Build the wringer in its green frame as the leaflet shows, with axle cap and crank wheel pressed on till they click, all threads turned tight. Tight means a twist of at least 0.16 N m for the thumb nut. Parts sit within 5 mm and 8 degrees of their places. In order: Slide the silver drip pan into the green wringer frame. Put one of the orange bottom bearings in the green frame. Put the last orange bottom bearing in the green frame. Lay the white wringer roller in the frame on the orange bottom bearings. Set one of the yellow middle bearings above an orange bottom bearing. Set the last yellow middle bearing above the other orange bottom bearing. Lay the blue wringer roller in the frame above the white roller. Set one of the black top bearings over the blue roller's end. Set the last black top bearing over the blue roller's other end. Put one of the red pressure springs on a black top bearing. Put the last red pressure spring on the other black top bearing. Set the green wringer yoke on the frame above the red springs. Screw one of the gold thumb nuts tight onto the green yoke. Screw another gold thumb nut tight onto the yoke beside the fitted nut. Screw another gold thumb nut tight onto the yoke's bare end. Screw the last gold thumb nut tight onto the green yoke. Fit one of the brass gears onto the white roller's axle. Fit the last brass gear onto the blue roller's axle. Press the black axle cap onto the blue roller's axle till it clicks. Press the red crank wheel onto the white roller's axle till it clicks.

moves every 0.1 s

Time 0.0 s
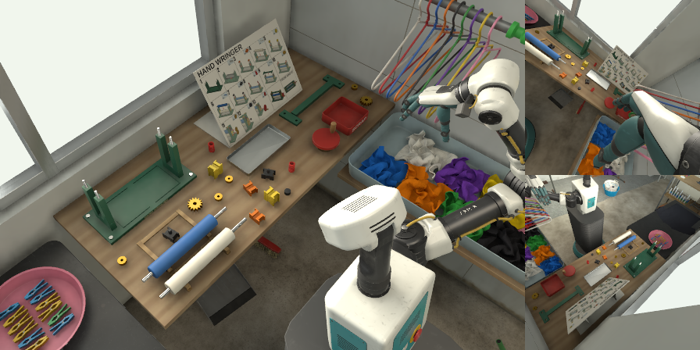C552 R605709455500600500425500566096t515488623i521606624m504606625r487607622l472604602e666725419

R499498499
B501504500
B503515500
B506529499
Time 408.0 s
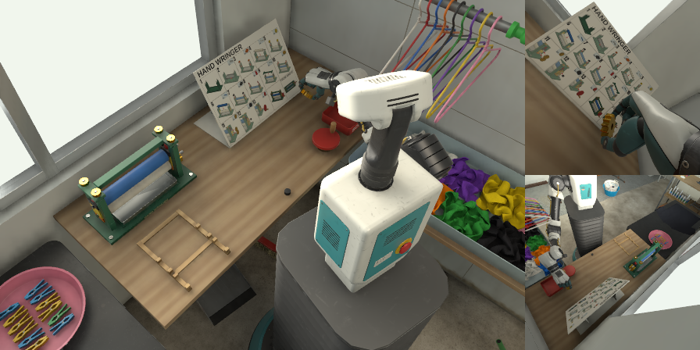C552 R542782570476592533421462549025t515519624i514572625m506545562r490543556l478542551e602766471

R486495494t502523494i504478494
Rt502522495i503479495
R501498498500500501500t501521495i502480495
hold
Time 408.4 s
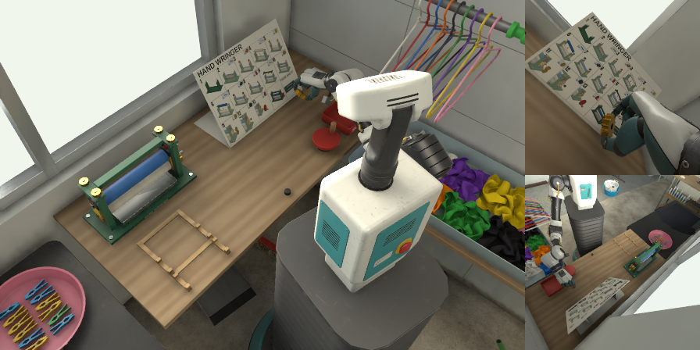C552 R539782568472591530422460549025t515519624i515572625m506545562r490543556l478542551e600766471

Rt502520496i503480495
Rt502519496i503481495
hold
Rt501520496i502480495
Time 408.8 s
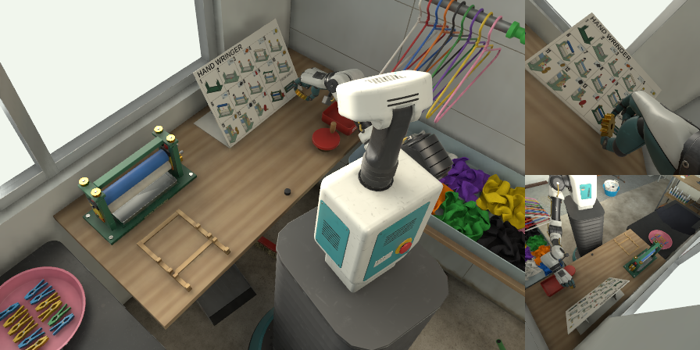C552 R539782568472591530422460549025t515519624i515572625m506545562r490543556l478542551e600766471

Rt501523494i502478494
Rt502524494
Rt502523494 B500501500
Rt502523495 B502508500
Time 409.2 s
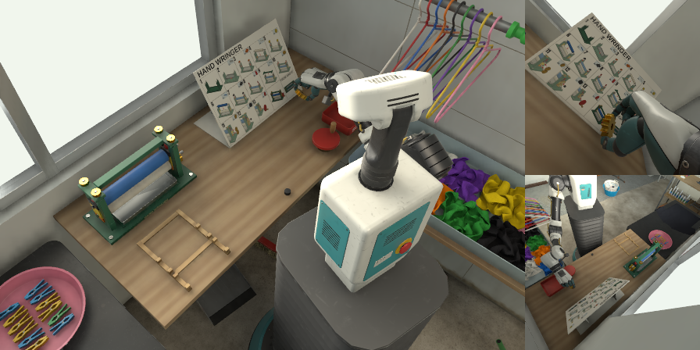C552 R539782568472591530422460549025t515519624i514572625m506545562r490543556l478542551e600766471

B504522500
B507538500
Rt501521495i503480495 B510549501
B511555501
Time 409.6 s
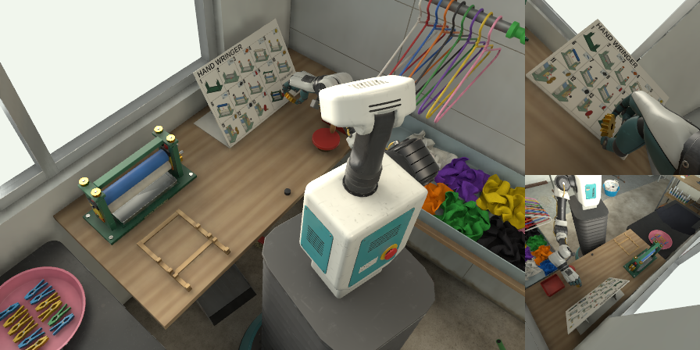C552 R525781563472591530422460548025t515519624i514572625m506545562r490543556l478542551e586767465

R499498500500500499500 B511555500
B510550500
B508539500
B505525500
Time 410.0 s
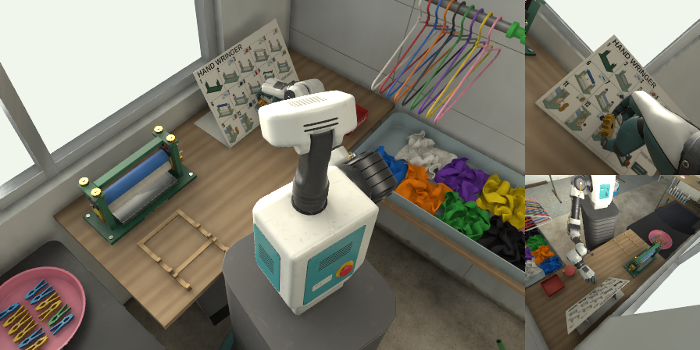C552 R504781554473591530422461548025t515519624i514572625m506545562r490543556l478542551e566766458

Rt501522495i504479495
hold
hold
hold
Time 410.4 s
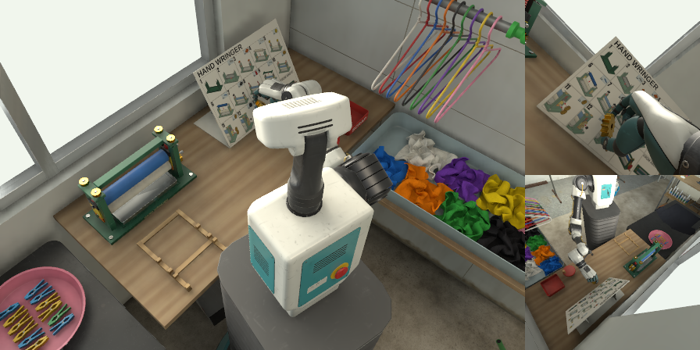C552 R504782554472591530422460549025t514519624i516572625m506545562r490543556l478542551e565766457

Rt502523495i502478494
hold
hold
hold
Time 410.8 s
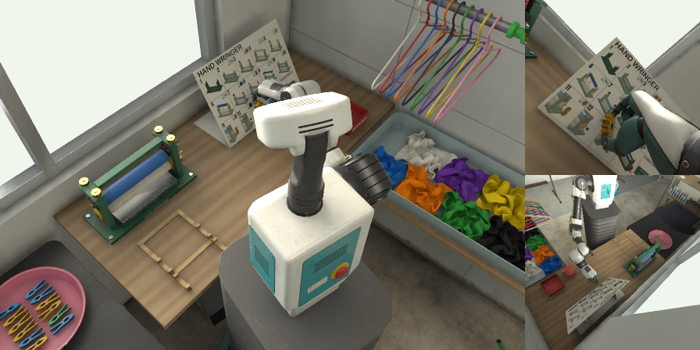C552 R502781553473591530422460548025t514519624i515572625m506545562r490543556l478542551e564766457

hold
hold
R498498497500500501500
R488497489498498504500t503522495i503479494
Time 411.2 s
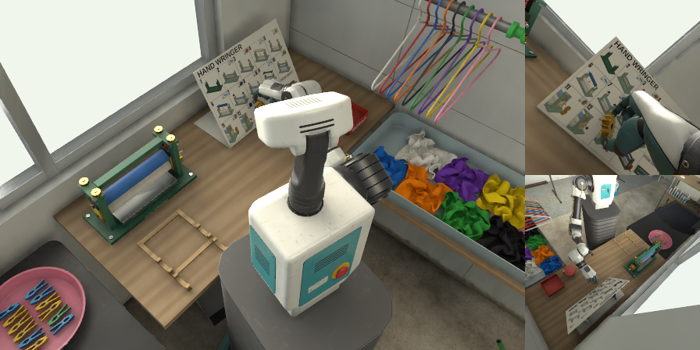C552 R503782554472591530422460549025t514519624i515572625m506545562r490543556l478542551e564766457

R476497480496495508500
R464498471494493512500
R455499464493491516500t503525494i502477494
R450499460493490518500t503527493i502475493
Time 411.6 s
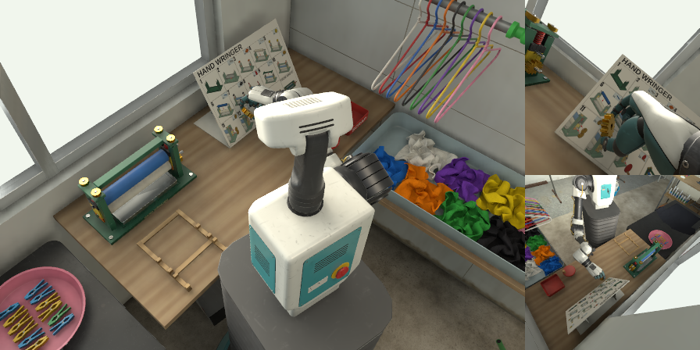C552 R489782543455587520425452545025t515519624i517572625m506545562r490543556l478542551e560770453

R449499461493490518500i502475492
R448501463492489517500t503526494i502476493
R446502465492489518500t503524494i502477493
R445503469491490518500t503523494i503478494
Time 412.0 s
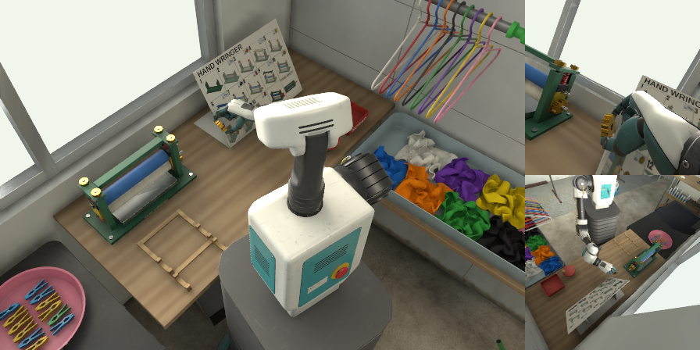C552 R467782527434575503432438540025t515519624i515572625m506545562r490543556l478542551e551773447

R444506472490491518500t502522495i503480495
R451507482487492516500t502520496i503482496
R458508491484493514500
R466506493486494511500t501519496
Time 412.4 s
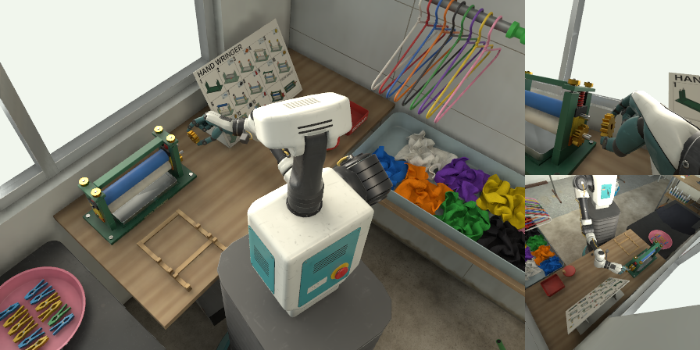C552 R445785518419556482443432545025t516519624i515572625m506545562r490543556l478542551e539769449

R473502486492497506500
R483499484
R492498489
Rt502520496i502481495
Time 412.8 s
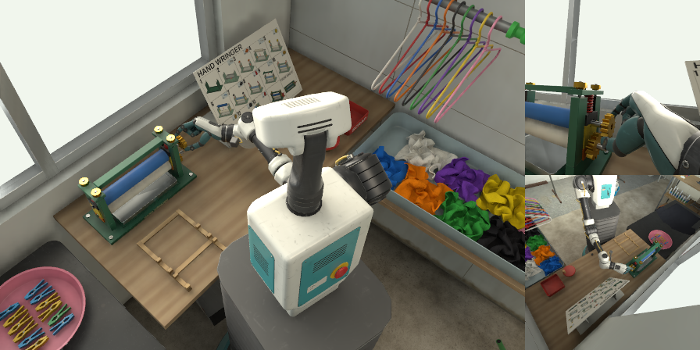C552 R437786513417550476445432549025t515519624i515572625m506545562r490543556l478542551e533767449

R500498499500500500500
hold
hold
hold
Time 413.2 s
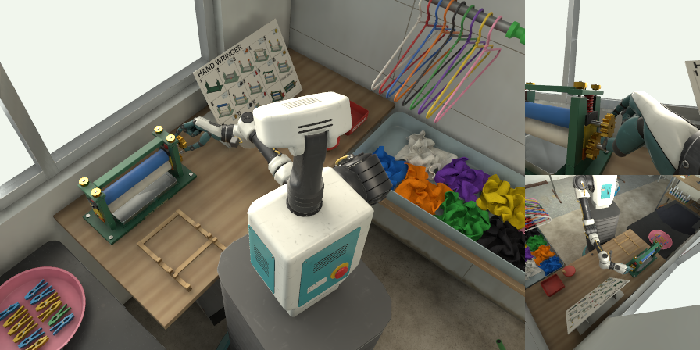C552 R437786513417550476445432549025t515518624i515572625m506545562r490543556l478542551e533767449

hold
R500498499
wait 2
R501499498502499503500
R501499498503498505500
R499499496
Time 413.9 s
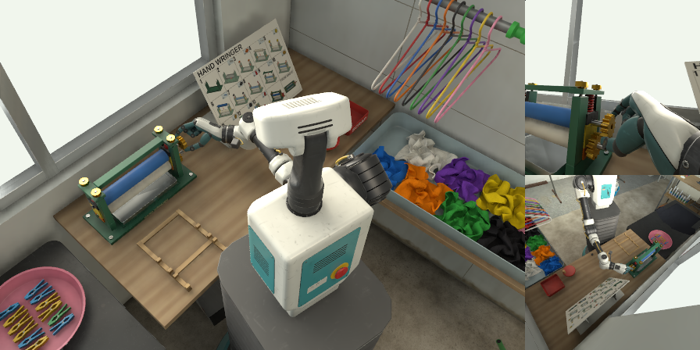C552 R437786513415547475447429547025t515518624i515572625m506545562r490543556l478542551e534766450

R495498494
R491498489
R489498487
R490498487
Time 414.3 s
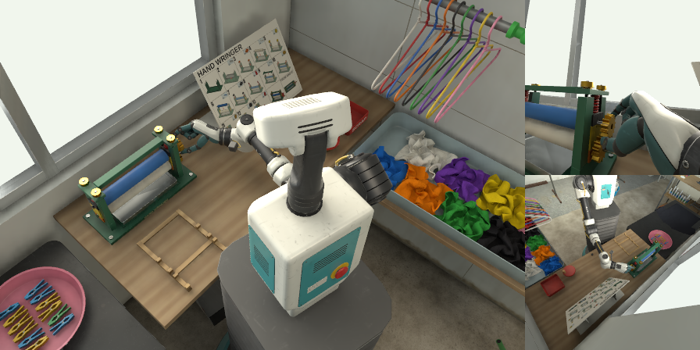C552 R434786510415547475447429546025t515518624i515572625m506545562r490543556l478542551e532767448

R492498489
R495498493500500501500
hold
hold
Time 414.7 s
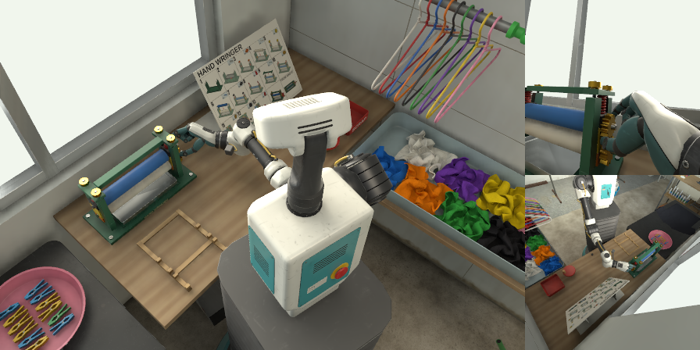C552 R432786507415546475448428546025t515518624i515572625m506545562r490543556l478542551e531768446

hold
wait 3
Rt500511498i501490498
Rt501500500i500499500
Rt500498500i500502500
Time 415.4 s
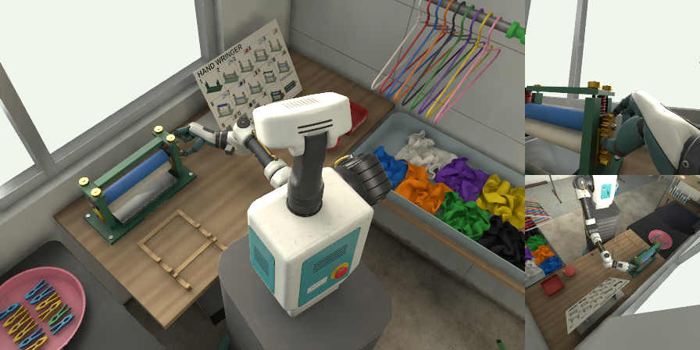C552 R432786507415546475448428546027t515517624i515572625m506545562r490543556l478542551e531768446

Rt500496500i500504500
Rt499492500i500511500m500499503r500499502l500499501
Rt499491500i500511500m500499506r500496503l501498505
Rt499492500i500506500r500499505l500499504
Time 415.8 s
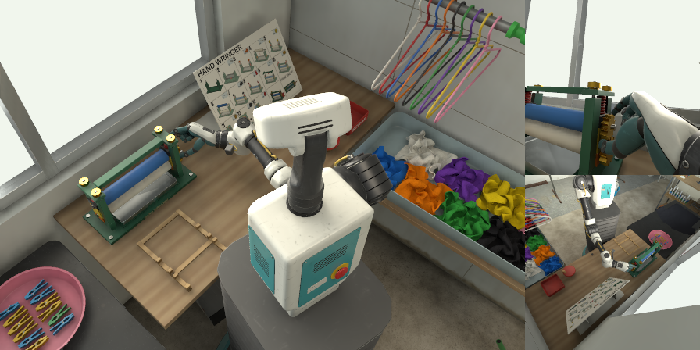C552 R432786507415546475448428546038t515510624i515582625m506544565r490541558l478540552e531768446

Rt499498500m500500506r500499503l501498504
Rt500501500m500500506r499501505l500499504
Rt500502500l501499504
Rr500501503
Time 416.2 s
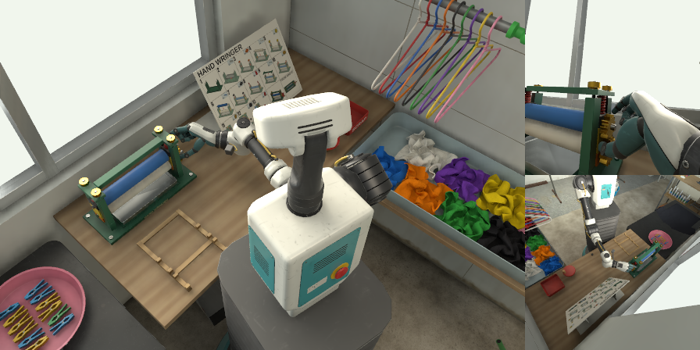C552 R432786508415546475448428546040t515509624i515584625m506544573r490541563l478539558e531768446

Rt500501500m500500501r500500502
Rt500501500
Rr500499501
Rr500499501
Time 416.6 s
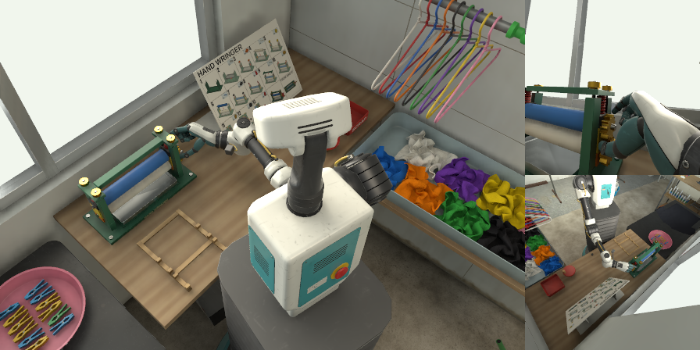C552 R432786507415546475448428546039t515510624i515584625m506544574r490541565l479539559e531768446

R500499498
hold
hold
hold
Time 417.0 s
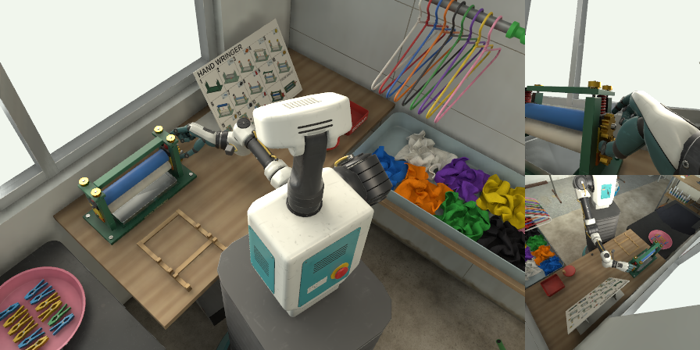C552 R432786507415546475448428546039t515510624i515584625m506544574r490540566l479539559e531768446

R508492508t500511500i500489500
R517485516502500499500t500506500i501493500
R529482519507498499500t500499500i500497500
R536485513514496499500t500502500i500495500
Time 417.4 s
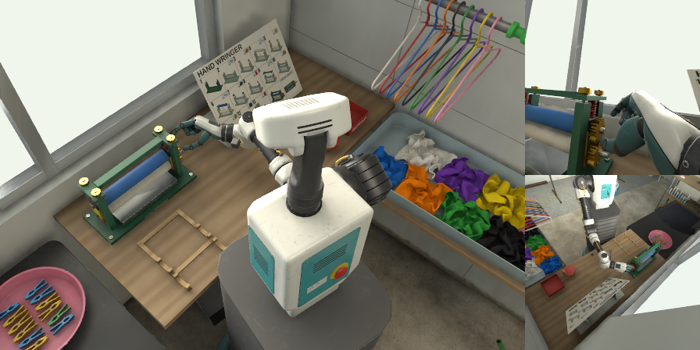C552 R439782513415548476447427543030t515515624i515577625m506544574r490540566l479539559e535767449

R542492501521494498500t501514498i502484497m500500498r500500498l500501499
R544500489526493498500t500504500i500496500m500500501r500500501l500500501
R544506481527491498500t500501500i500499500m500500501r500500501l500500501
R545508478528490498500t500498500i499506501r500500501
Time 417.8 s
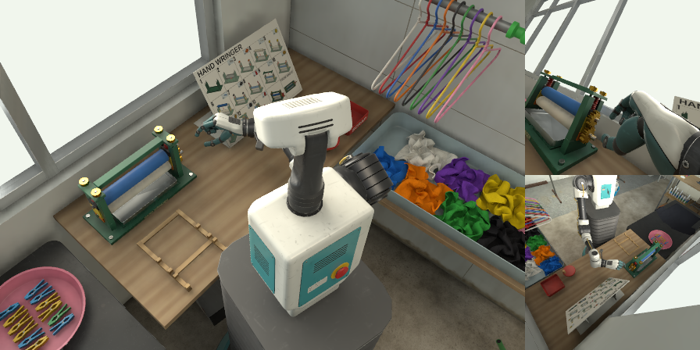C552 R457782511419556486442419511021t515521624i516570625m506544574r490540566l479539560e550771449

R545509477528489497500
R545511476527489497500t500501500
R545511476526488497500
R545511476526487497500
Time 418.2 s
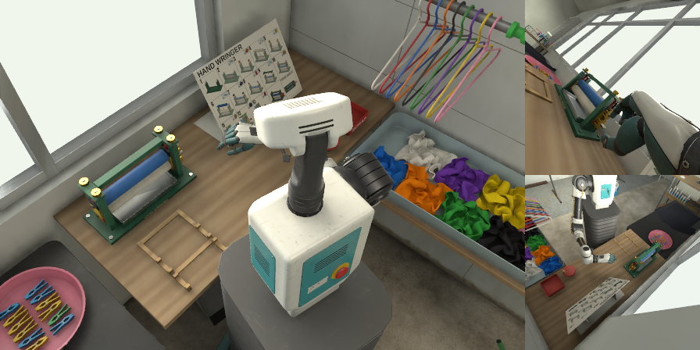C552 R476787503422563498440425471022t515521624i515572625m506544574r490540566l479539560e567773446

R545511477527486497500
R545512477526485497500
R545512477525485497500
R544511478525485496500
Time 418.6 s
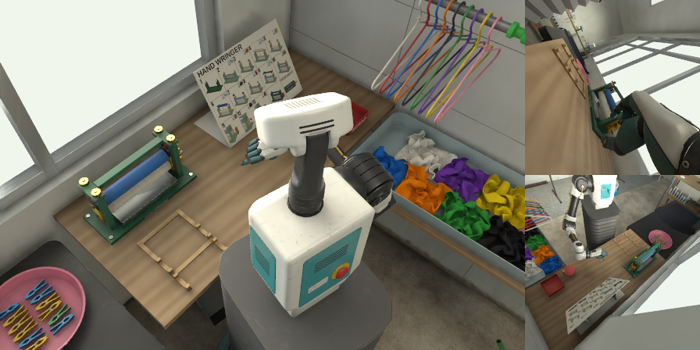C552 R495792494424565506447445435022t515522624i515572625m506544574r490540566l479539560e585771443

R544512479525484496500
R543512479524483495500
R543512479524483495500
R541511480523483495500
